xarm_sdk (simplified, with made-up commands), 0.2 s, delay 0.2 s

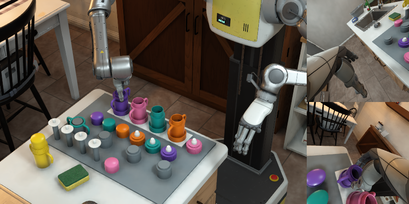R 556 -246 105, 0 0 -100, -72 -70 0, 54, tips 13 15 134, 26 85 136, 7 85 135, -11 47 60. L 552 333 183, 0 0 -100, -100 -1 0, 104, tips 9 10 133, 25 -112 135, 7 -113 135, -11 -113 131. Base. Camera 1700 908 1366, -59 -51 -63, -63 77 -3
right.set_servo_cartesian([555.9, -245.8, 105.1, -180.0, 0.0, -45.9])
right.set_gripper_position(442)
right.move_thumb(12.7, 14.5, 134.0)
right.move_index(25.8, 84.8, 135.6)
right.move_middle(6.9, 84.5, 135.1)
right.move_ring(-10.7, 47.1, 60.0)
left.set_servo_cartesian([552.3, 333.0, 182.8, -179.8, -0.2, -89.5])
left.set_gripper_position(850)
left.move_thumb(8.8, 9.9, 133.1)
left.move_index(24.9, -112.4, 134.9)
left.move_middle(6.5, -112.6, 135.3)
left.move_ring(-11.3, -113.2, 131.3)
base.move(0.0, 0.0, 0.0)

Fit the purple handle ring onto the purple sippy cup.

right.set_servo_cartesian([555.8, -245.8, 94.5, -179.9, -0.1, -45.9])
right.set_gripper_position(318)
right.move_thumb(12.7, 33.5, 131.9)
right.move_index(25.5, 75.9, 134.6)
right.move_middle(6.8, 75.6, 133.3)
right.move_ring(-10.6, 46.5, 60.2)
left.set_servo_cartesian([552.1, 333.0, 182.9, -179.8, -0.1, -89.5])
base.move(0.1, -0.1, 0.0)
